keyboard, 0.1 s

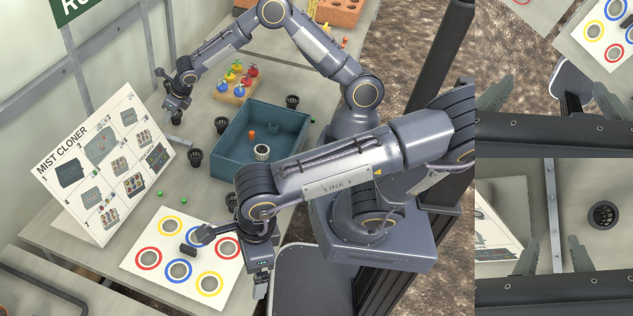R -207 901 1067, -34 93 15, 39 0 92, 40. L 43 700 389, 0 100 0, -22 0 97, 110. Base. Camera 1025, 2 72 69, 100 -3 0

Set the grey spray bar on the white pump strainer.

R> d1 f15 k1 l2
